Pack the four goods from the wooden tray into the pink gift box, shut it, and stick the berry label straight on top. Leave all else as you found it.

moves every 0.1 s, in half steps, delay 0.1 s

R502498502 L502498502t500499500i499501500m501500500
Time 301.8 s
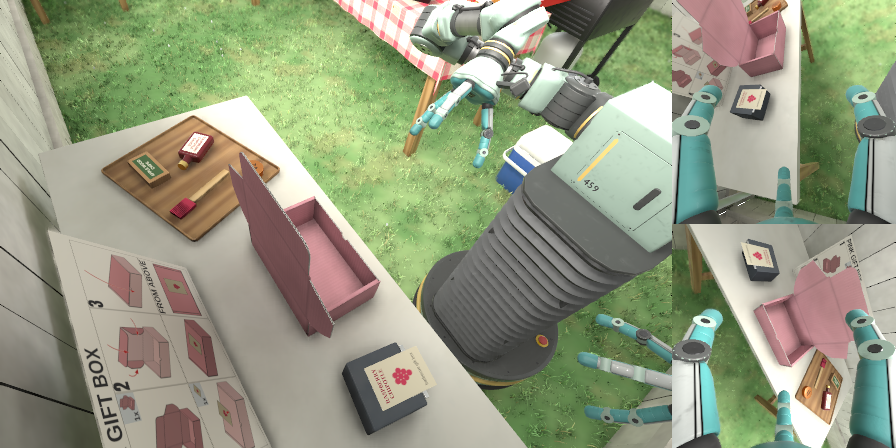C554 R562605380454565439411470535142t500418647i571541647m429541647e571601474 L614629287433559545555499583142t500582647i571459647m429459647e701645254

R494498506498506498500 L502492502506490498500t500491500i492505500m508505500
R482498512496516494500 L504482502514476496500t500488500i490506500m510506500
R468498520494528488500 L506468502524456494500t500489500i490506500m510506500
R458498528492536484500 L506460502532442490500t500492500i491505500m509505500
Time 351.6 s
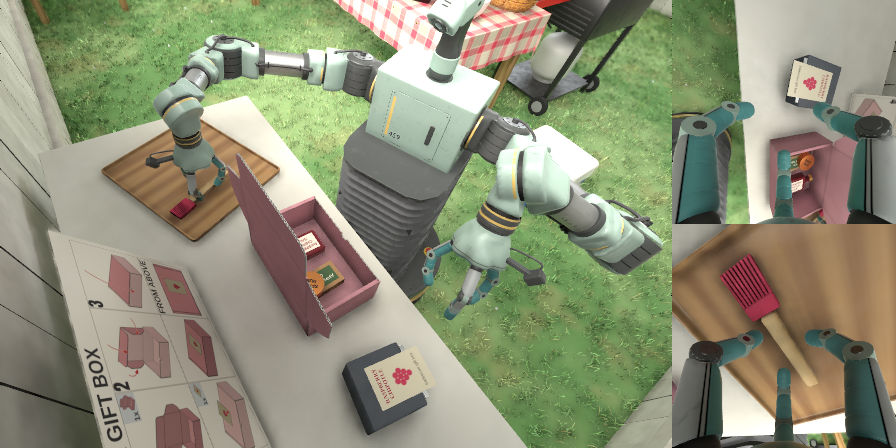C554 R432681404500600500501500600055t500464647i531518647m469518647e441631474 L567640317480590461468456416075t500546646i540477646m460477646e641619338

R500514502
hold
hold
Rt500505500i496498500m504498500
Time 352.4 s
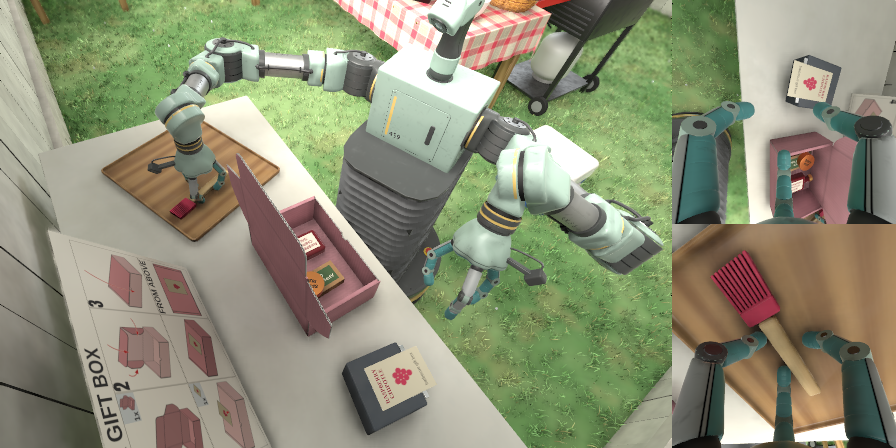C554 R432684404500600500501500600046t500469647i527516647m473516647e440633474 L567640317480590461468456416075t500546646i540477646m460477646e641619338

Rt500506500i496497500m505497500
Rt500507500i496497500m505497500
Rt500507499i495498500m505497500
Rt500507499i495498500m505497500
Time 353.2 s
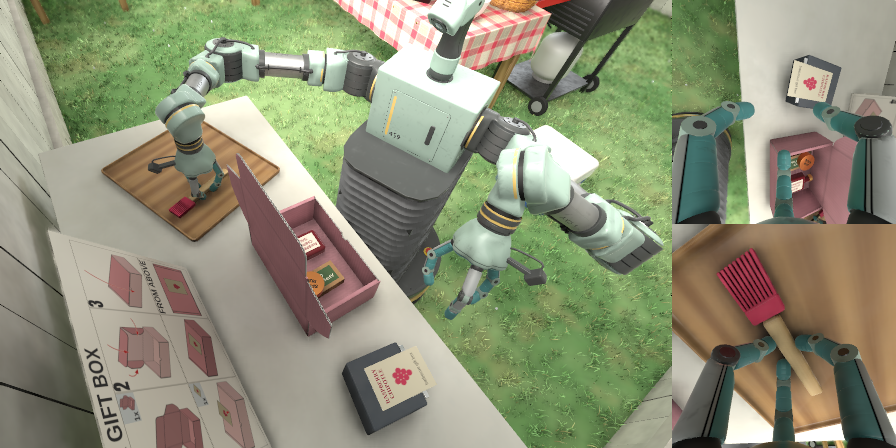C554 R432684404500600500501500600026t500481647i520512647m482510647e440633474 L567640317480590460468456416075t500546646i540477646m460477646e641619338

hold
Rm506497500
Rm505498500
Rt500503499i497498499m503499498
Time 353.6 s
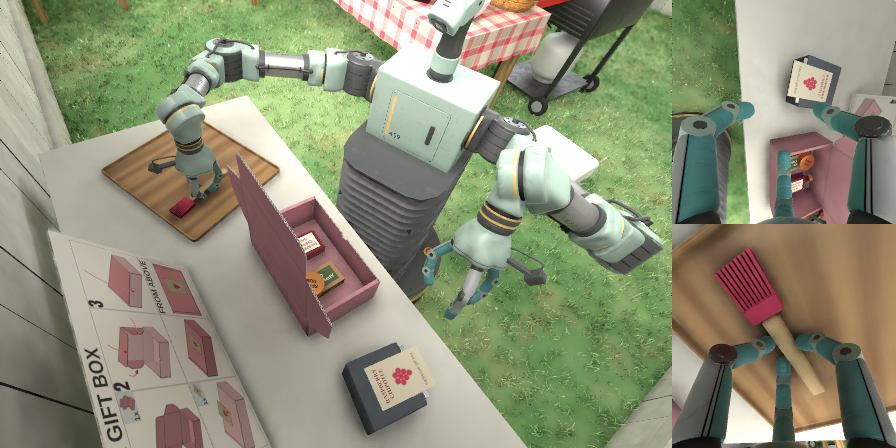C554 R432684404500600500501500600025t500480647i522512647m486508647e440633474 L567640317480590460468456416075t500546646i540477646m460477646e641619338

Rt500507497i491495496m508496495
Rt500511495i486492494m513494492
Rt500510496i486492494m513494493
hold
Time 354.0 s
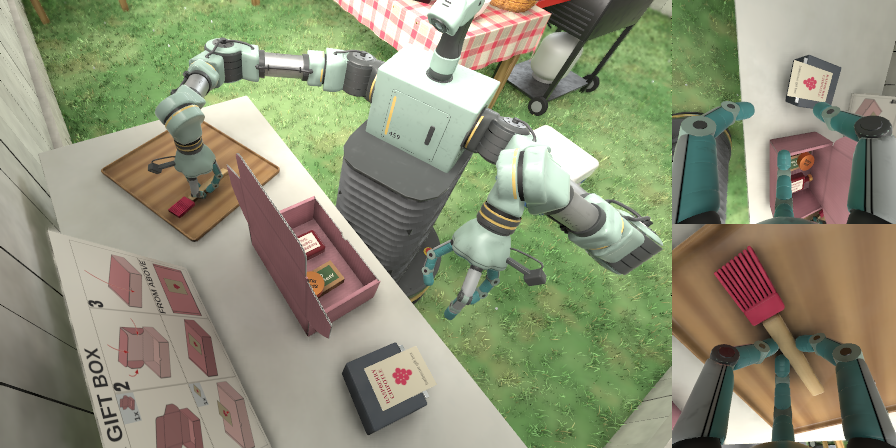C554 R432684404500600500501500600015t500486644i520512646m490502643e440633474 L567640317480590461468456416075t500546646i540477646m460477646e641619338

Rt500505498m508500497
Rm506503498
Ri486491494m506504498
Rm507504498
hold
R502496502
R502478502i486490493m507505498
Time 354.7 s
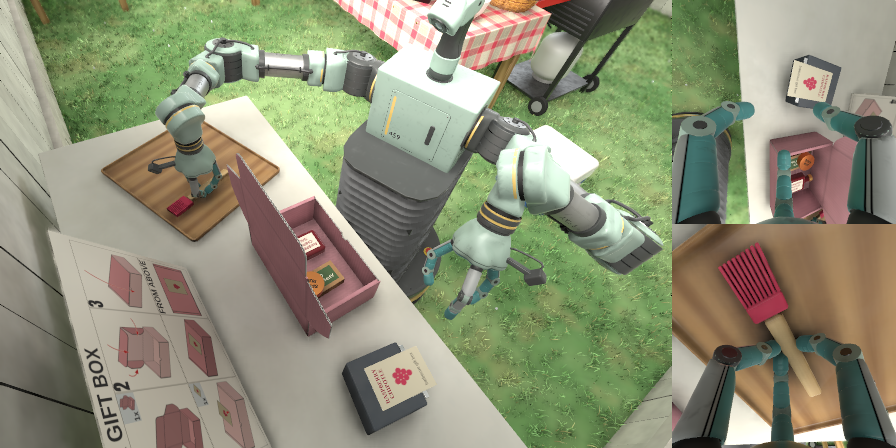C554 R432684404500600500501500600014t500487644i520513646m492500643e440633474 L567640317480590460468456416075t500546646i540477646m460477646e641619338

R506454502498500502500
R516422506486494516500t500503498i486489493m508506498
R530400514476486532500
R552388524470480540500m508506499
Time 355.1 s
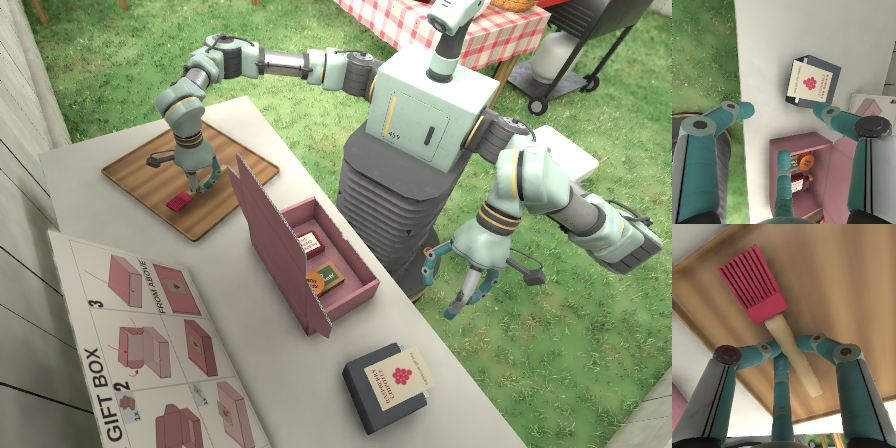C554 R433677404497600498500502600014t500487644i521512646m492501643e441630475 L567640317480590461468456416075t500546646i540477646m460477646e641619338

R572388532474474538500m507506499
R592398538484468528500i485492494m507499497e506464536
R604406540492464520500t500504498
R614414536500462514500
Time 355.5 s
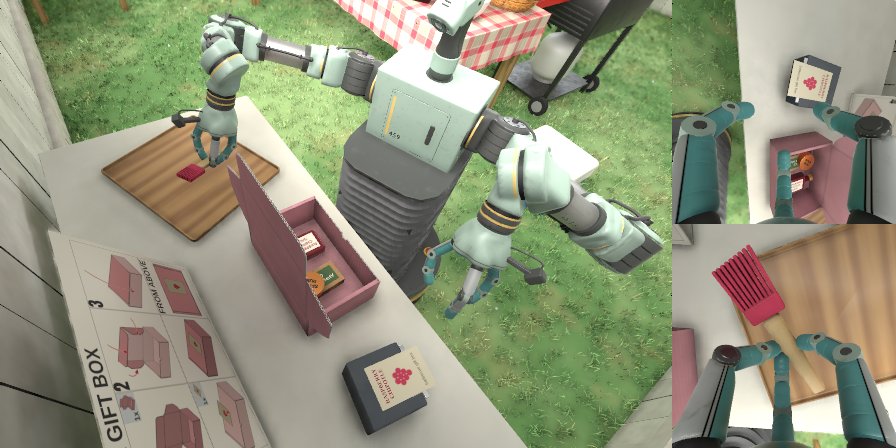C554 R446655410475594478479517596014t500487644i521512646m492501643e442621487 L567640317480590460468456416075t500546646i540477646m460477646e641619338

R622420524502460510500
R626434496504456510500i487490494m508502497
R626450464506450508500
R616470430508446506500
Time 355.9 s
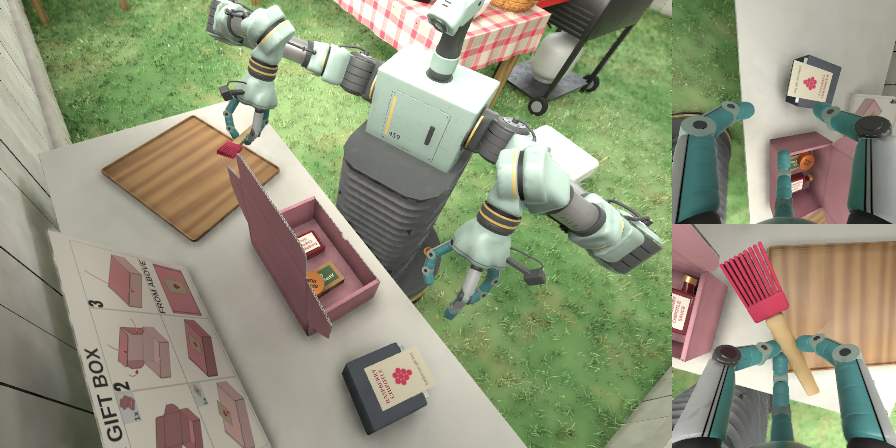C554 R465643413474592472457515589014t500487644i520513647m492500643e444613484 L567640317480590460468456416075t500546646i540477646m460477646e641619338

R606486404510446502500i487490493
R592500388510448500500
R584508380510450498500
R578514378508452500500m508503497
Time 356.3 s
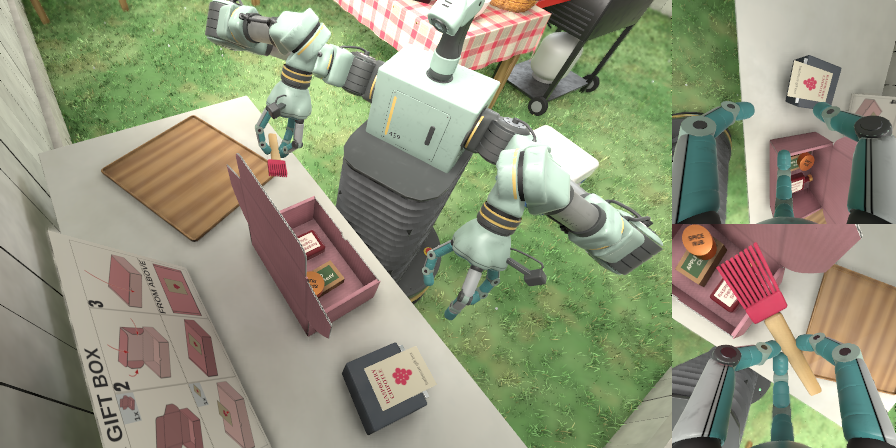C554 R487640394482594470426507567014t500487644i521512647m492500643e451605457 L567640316480590461468456416075t500546646i540477646m460477646e641619338

R576514378508454500500e552510378
R576516376506454500500
R572514378506456500500
R564514394504462500500
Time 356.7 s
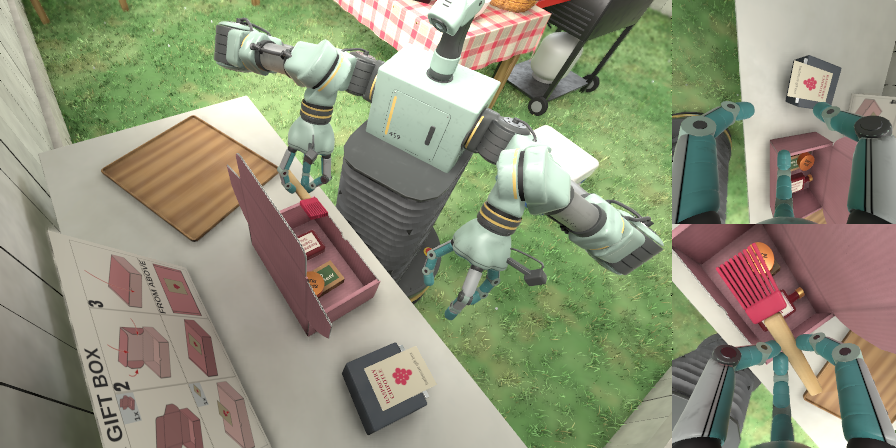C554 R500643374490595472412504546014t500487644i521512647m492500643e459606440 L567640317480590461468456416075t500546646i540477646m460477646e641619338

R550510418504470500500
R530504452502482500500
hold
R500498500498498500500i486490493
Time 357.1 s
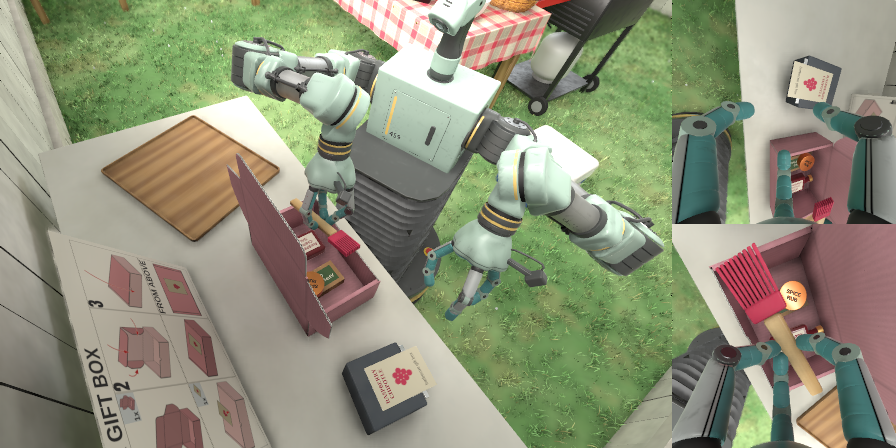C554 R510645357495596474404503528014t500487644i521512647m492500643e470606426 L567640316480590461468456416075t500546646i540477646m460477646e641619338

Rm508504497
R498498504498500500500
R498500502500500500500
R498518500508500498500
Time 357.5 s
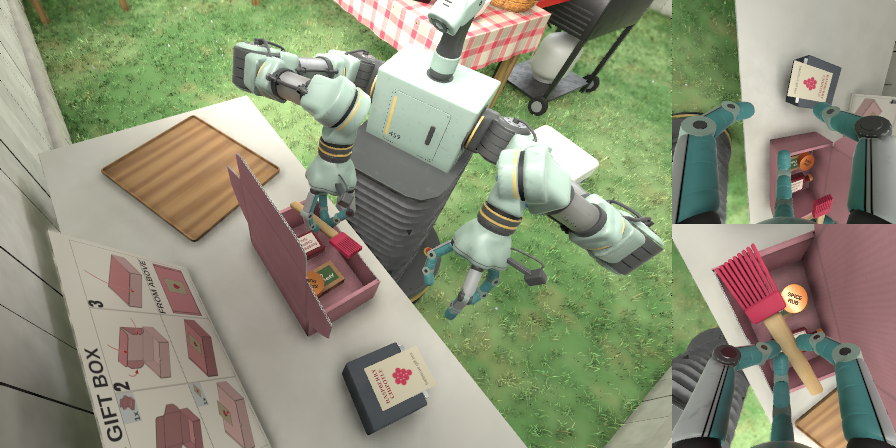C554 R510645357495596473404503527014t500487644i521512647m492500643e470606426 L567640317480590461468456416075t500546646i540477646m460477646e641619338

R498542500518500496500
R496572498528500496500
R496588498534500494500
R496596498532500494500
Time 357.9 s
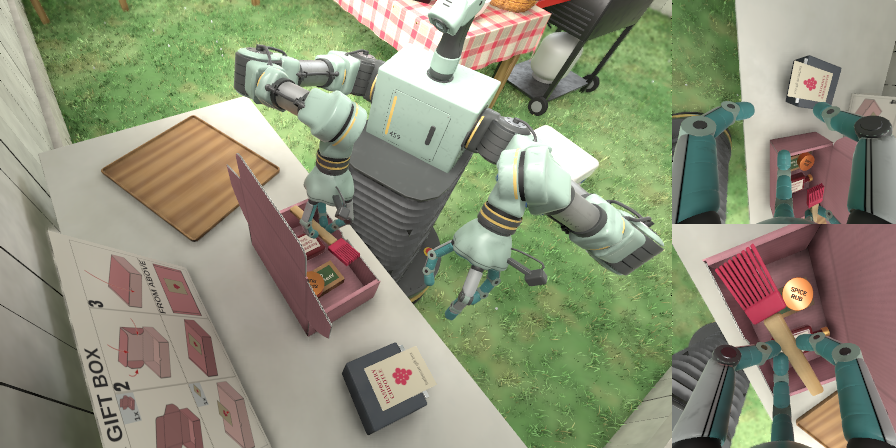C554 R510652357497598482404502527014t500487644i521512647m492500642e471609423 L567640317480590461468456416075t500546646i540477646m460477646e641619338

R496592500524500496500
R498584502514500498500e504558478
R498572504e498556484
R500552504
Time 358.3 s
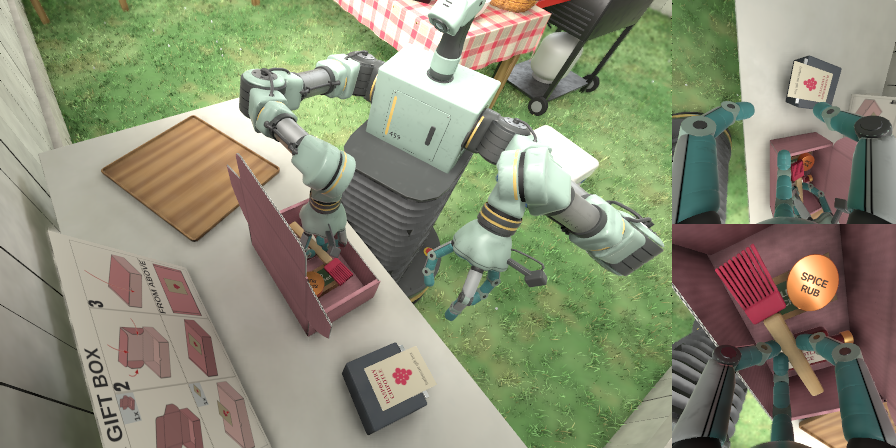C554 R509670356500600500404500527014t500487644i521512647m492500642e473618417 L567640316480590461468456416075t500546646i540477646m460477646e641619338

R500530502t500503499i490492495m505501499
R500512502t500501500i496497499m502501500
Rt500499500i501500500m499500500
Rt500498500i502501500m498502500
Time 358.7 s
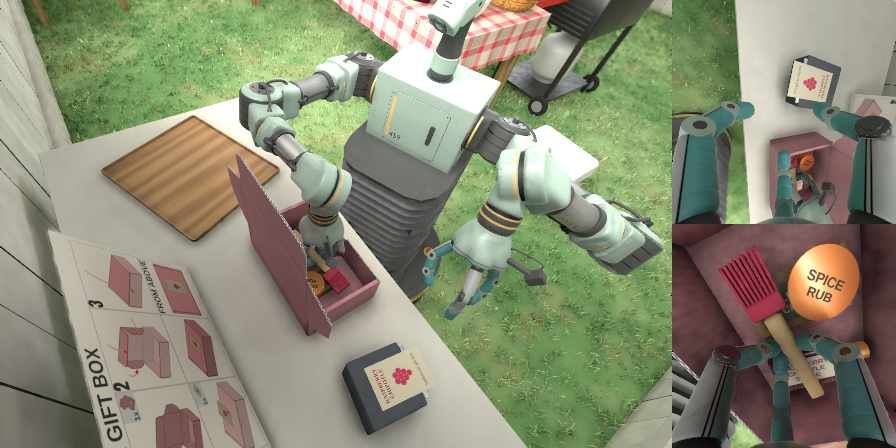C554 R509678356500600500404500527014t500487644i522512647m492500643e472624417 L567640317480590461468456416075t500546646i540477646m460477646e641619338

Rt500497500i502502500m497503500
Rt500496500i503502500m496503501
Rt500489501i507505499m486510502
Rt500489502i505503500m487511503
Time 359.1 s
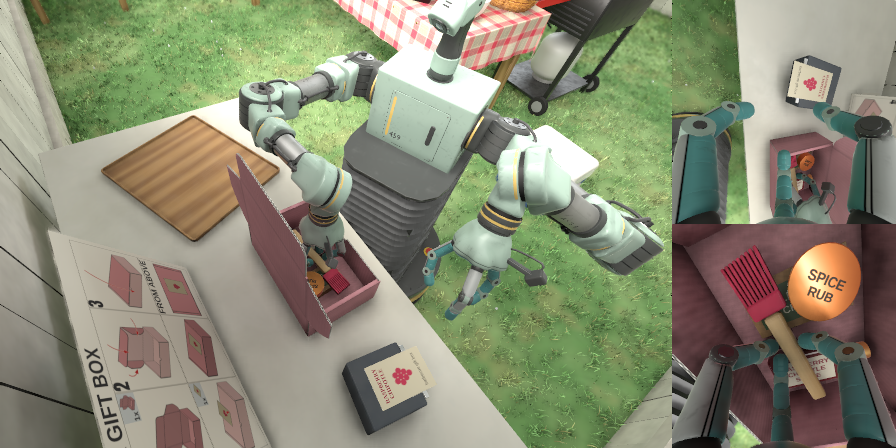C554 R509678356500600500404500527021t500484644i524514647m489502643e472624417 L567640316480590461468456416075t500546646i540477646m460477646e641619338

Rt500490502i501501500m489510503
Ri497499500m494506502
Rm495505502
Rm495505502
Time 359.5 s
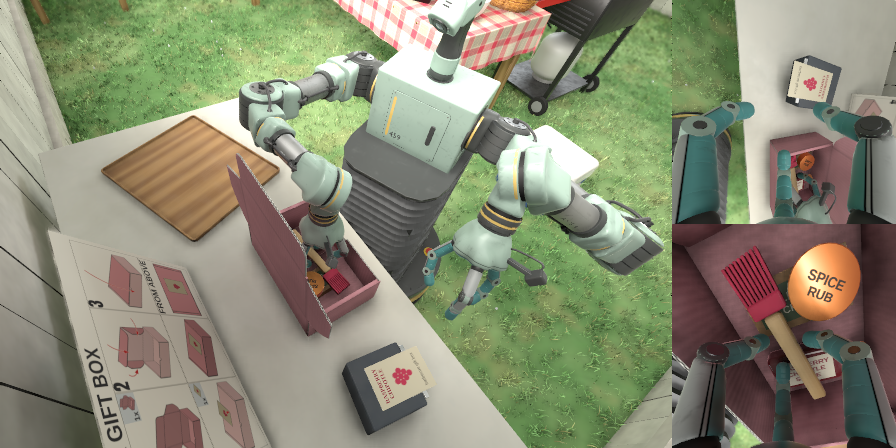C554 R509678356500600500404500527040t500472646i527516647m478512645e472624417 L567640317480590461468456416075t500546646i540477646m460477646e641619338

Ri499499500m495505502
Rt500499500m495504502
Rm495504502
hold
R498496504m495503502 L498496504500502500500
R498470504 L496496510498514500500
R500436504 L492494518496528498500
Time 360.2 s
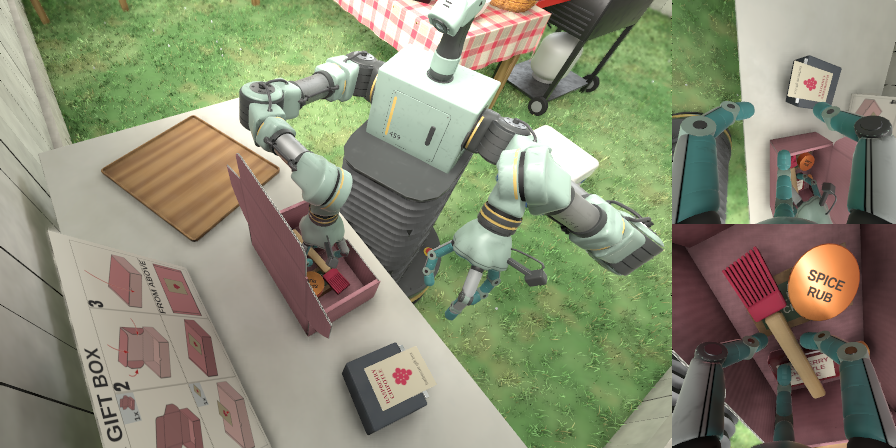C554 R509677356500600500404500527043t500471646i526515647m475515647e473624417 L567640317480590461468456416075t500546646i540477646m460477646e641619338

R504394506496504498500m500500499 L488492526494542498500
R506374518492510496500m503498499 L484488532492552496500
R488380548488518492500 L482488534492560498500
R462404582486524490500e432472582 L480490536492562496500
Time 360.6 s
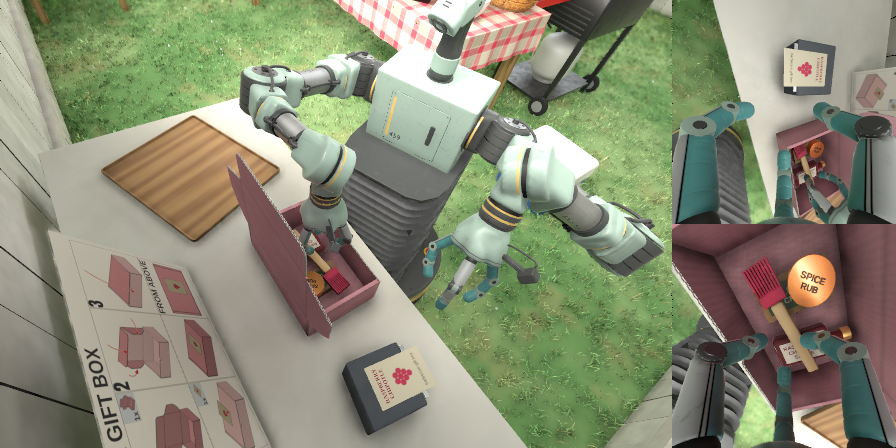C554 R510662357501600498404501529045t500471646i526515647m472516647e474613419 L565639320473589463449454427075t500546646i540477646m460477646e642620338

R438434608484528488500e406502604 L480490536492562496500
R426454620484528488500 L478490536492562496500
R422468624486526488500 L480488534492562498500
R422470624486526488500 L482490532492562498500
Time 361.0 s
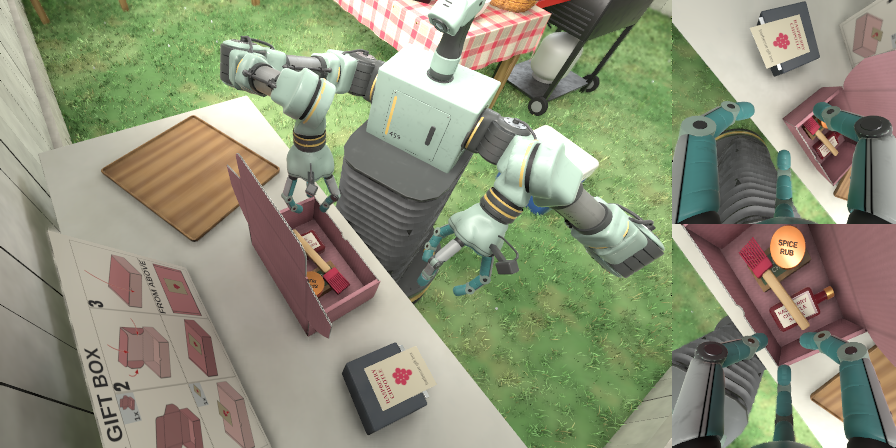C554 R501647374507599487411512544043t500471646i526515647m474515647e459611437 L561638327462588472424453456075t500546646i540477646m460477646e643621338

R422470624484528486500 L482490532492560498500
R418468618482532486500t500496501i504502500m496502500 L482490534492560496500
R414466596480538482500t500492501i507504500m493504500 L480490534492562496500
R414462562476544480500t500496500i503502500m497502500 L480488532492560498500
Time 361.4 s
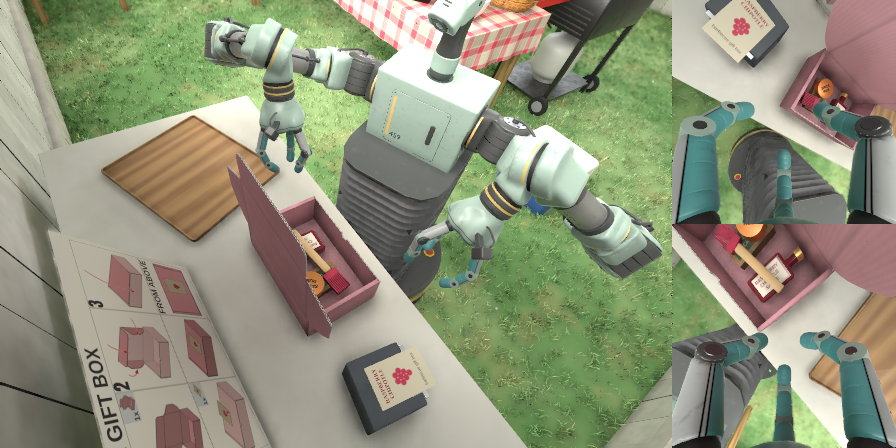C554 R486642396511596475422524557044t500470646i526515647m474515647e445615464 L557636333455588484412453491075t500546646i540477646m460477646e643622338

R432466508476542480500t500490500i508505500m492505500 L482492528494552498500
R456472464480536484500t500489500i510506500m491505500 L488494522496542498500
R482484456488522492500t500490500i509505500 L494496512496526498500
hold
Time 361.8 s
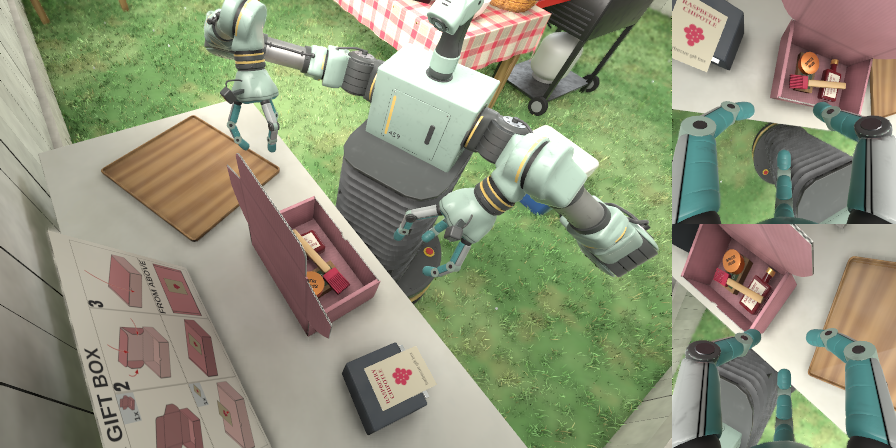C554 R473636400514589457442542570064t500459647i534520647m466520647e442621479 L554635339453588496414455523075t500546646i540477646m460477646e640621337

hold
hold
L502496504
hold
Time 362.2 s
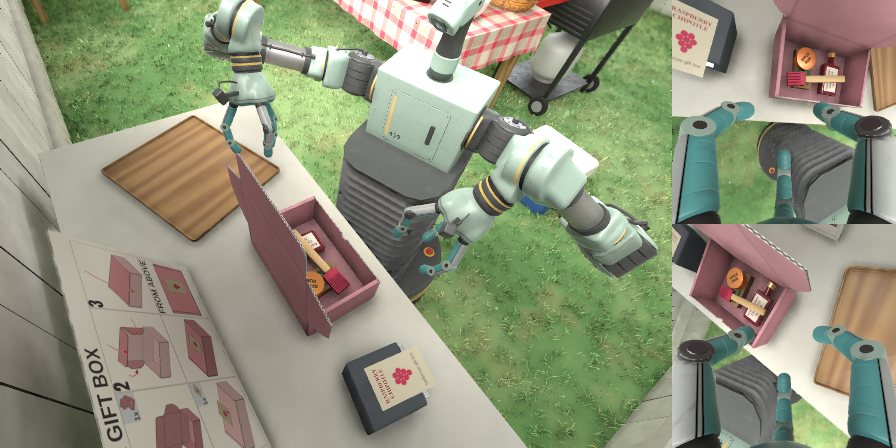C554 R472635397513588455446544571075t500454647i539523647m461523647e442621478 L553635339453588497415456528075t500546646i540477646m460477646e640621337

hold
B500503497
B501513487
B503528472
